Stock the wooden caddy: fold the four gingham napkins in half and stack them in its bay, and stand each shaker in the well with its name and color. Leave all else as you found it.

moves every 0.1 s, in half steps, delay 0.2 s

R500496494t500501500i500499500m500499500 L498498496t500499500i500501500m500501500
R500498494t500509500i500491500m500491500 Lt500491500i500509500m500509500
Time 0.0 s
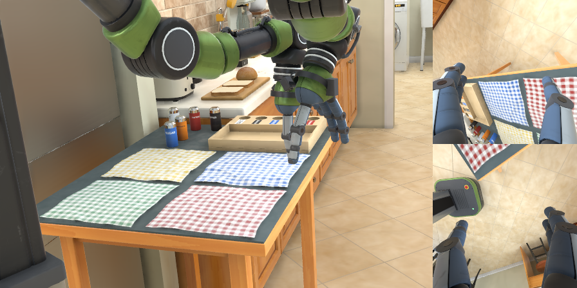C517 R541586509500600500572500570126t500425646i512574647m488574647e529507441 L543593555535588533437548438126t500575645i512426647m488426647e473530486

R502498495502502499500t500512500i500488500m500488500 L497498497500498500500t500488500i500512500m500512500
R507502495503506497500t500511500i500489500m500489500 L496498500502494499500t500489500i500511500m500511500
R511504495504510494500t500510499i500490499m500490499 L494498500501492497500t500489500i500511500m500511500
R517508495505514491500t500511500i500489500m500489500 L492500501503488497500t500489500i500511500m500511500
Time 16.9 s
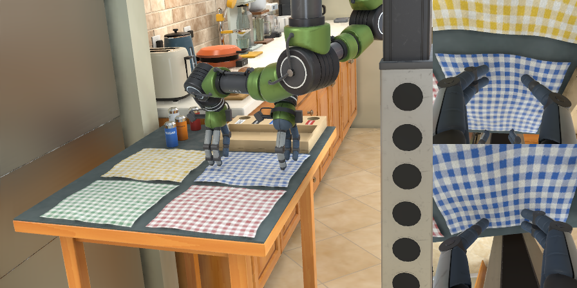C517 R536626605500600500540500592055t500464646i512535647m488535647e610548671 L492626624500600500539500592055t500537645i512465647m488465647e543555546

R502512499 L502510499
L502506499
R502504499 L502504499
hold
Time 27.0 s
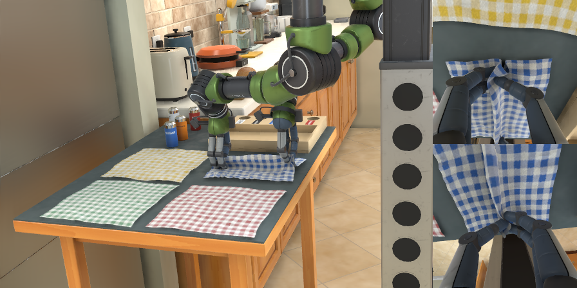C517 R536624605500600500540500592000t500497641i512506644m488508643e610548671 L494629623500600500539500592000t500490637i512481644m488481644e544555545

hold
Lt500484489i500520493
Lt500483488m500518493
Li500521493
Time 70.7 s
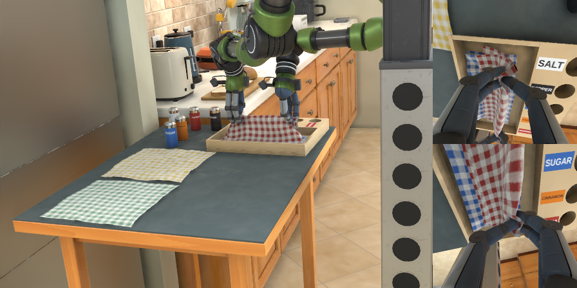C517 R545616661505599510543489590000t500513637i512520645m488521645e621542625 L507616684496599490543510590000t500501644i512492647m488492645e528541593

R505516507 L505516507
R504512505 L503512507
R503508503502500499500 L502508504
R503506501 L503504501
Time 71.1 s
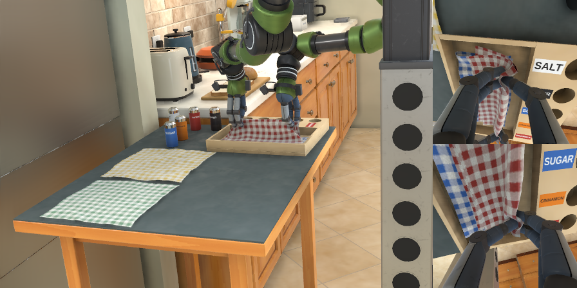C517 R545619663506599512543487589000t500513637i512520645m488521645e619543624 L508618686496599491543510590000t500501644i512492647m488492645e527540595

hold
hold
hold
hold
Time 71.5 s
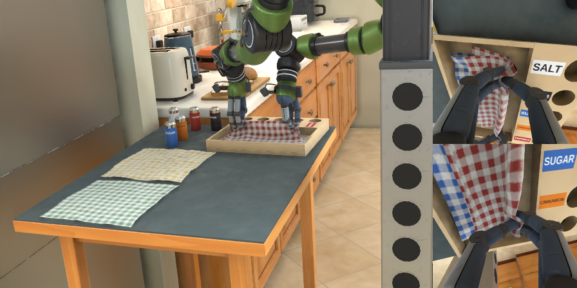C517 R546620663506599512543486589000t500513637i512520645m488521645e619543624 L508620687496599491543510590000t500501644i512492647m488492645e527539596

hold
R501498497
R500498496 L500498496
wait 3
R501496497t500514489m500480493 Lt500472479i500526485m500522488
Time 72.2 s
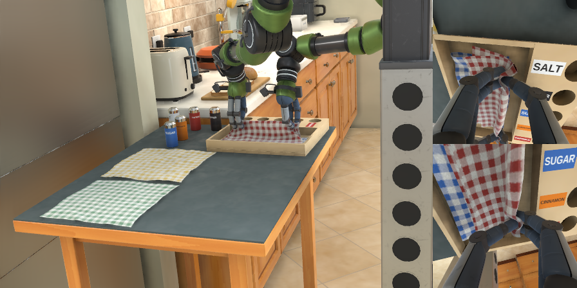C517 R545620663506599512543486589000t500513637i512520645m488521645e619543624 L508620687496599491543510590000t500501644i512492647m488492645e527539596

R501494497t500502497i500486495m500486496 L499496498t500483488i500517491m500513493
R501494497t500478506i500499500m500499500 L499494498t500507498i500497497m500496499
R501494497t500460508i500509501m500508501 L501492497t500522501i500483500m500483501
R501494497t500460508i500513502m500512502 L501492497t500526502i500480501m500480502
R501494497t500470504 L501494497502500499500t500524503i500482502
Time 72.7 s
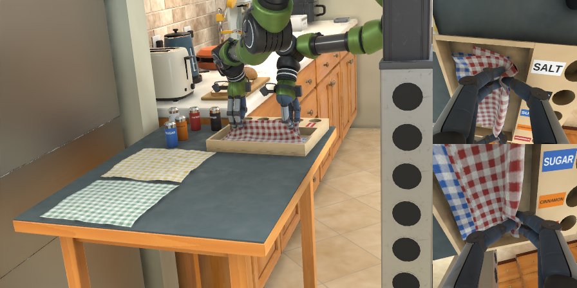C517 R545620663506599512543486589006t500496642i512519645m488520645e619543624 L508619687496599491543510590001t500507643i512489645m488488644e527539596

R502496499502500499500t500487501i500506501 L502494499t500511501i500492501m500492501
R502496499504500498500m500502500 L502496499504500498500t500503500i500498500m500498500
R503494501506500498500 L503494501
R503492503506500498500 L503492503504500498500
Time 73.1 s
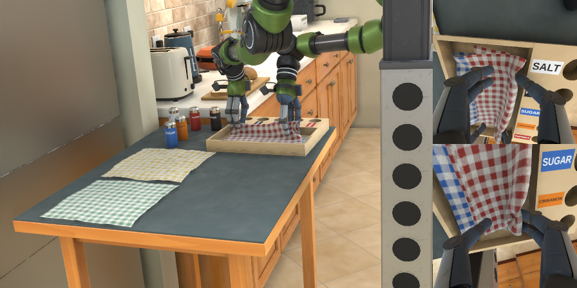C517 R546619663507599513543485589045t500468646i512530647m488531647e619543625 L508618687496600492543509590038t500528645i512473647m488473647e527540596

R504490505507500497500 L505488507506500498500
R505488507507500497500 L505484507506500498500
R505484507507500497500 L505482507506500498500
R505482507506500498500 L505480507506500498500
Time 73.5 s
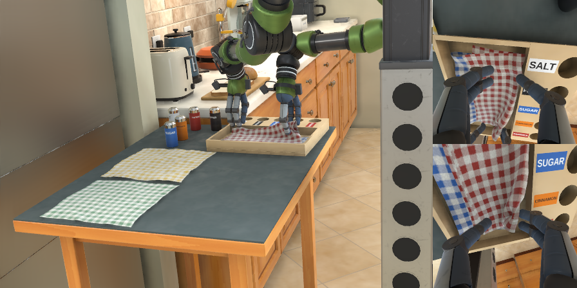C517 R546618665508598517542481589045t500468646i512531647m488531647e621543625 L508617688497600494543506590037t500528645i512473647m488473646e527540595

R504482505506500498500 L503482503506500498500
R503482503 L503482501506500498500
L502486499
hold
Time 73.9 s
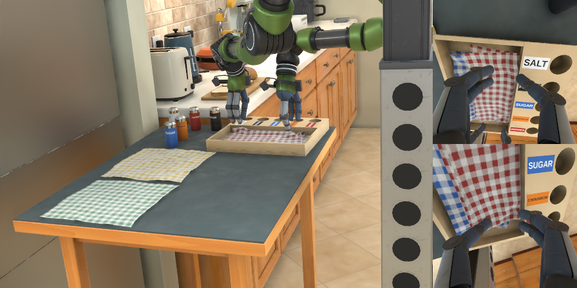C517 R547615666510598520542478588045t500468646i512531647m488531647e621542626 L509614689499600497543503590037t500528645i512473647m488473646e527541594

hold
hold
R499494498t500496500i500504500m500504500 L498494494t500505500i500495500m500495500
R498488496t500493500i500506500m500506500 L496488491502500499500t500510500i500490500m500490500
R498474494498500501500i500506500m500506500 L489478485i500490500
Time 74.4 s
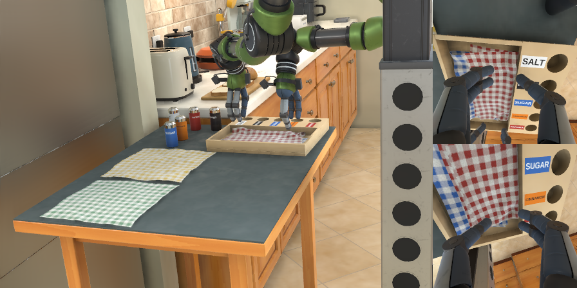C517 R547614666510598520542478588046t500468646i512531647m488531647e621542626 L509613689499600498543502590039t500529645i512473647m488473646e527541593

R496464491496498502500 L484468478
R490452487494498502500 L474458470502500499500
R484448483493498505500 L464452461502498499500
R473452477492498506500 L452456453502498499500
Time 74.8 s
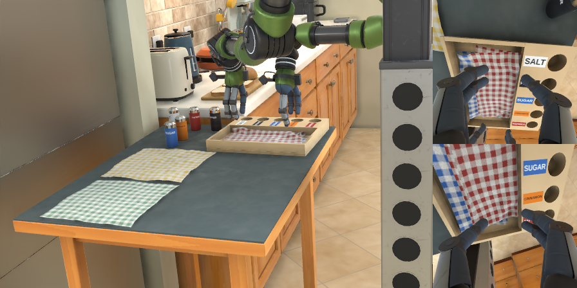C517 R546609665509598518542480589058t500462646i512536647m488537646e622542626 L506608687499600499543501590057t500537645i512464647m488464646e527543590

R463460468489498505500 L440460449
R444468460491498504500 L427468444
R429472454491500504500 L418472443500498500500
R413476447491500504500 L411478442
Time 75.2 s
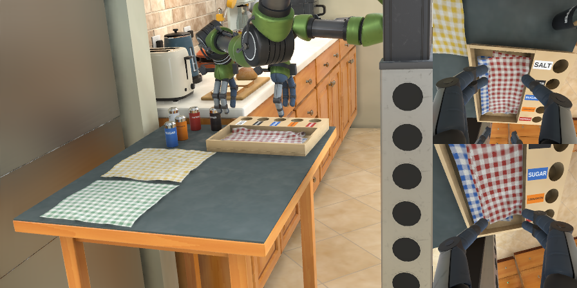C517 R540602661506599513541486590058t500462646i512537647m488537646e621544630 L497602679500600500542500591057t500538645i512463647m488464646e525545584

R403480443491500504500 L405482444
R397484441491498504500 L401484446
R394488443493498503500 L400486448
R394492444493498505500 L400490448
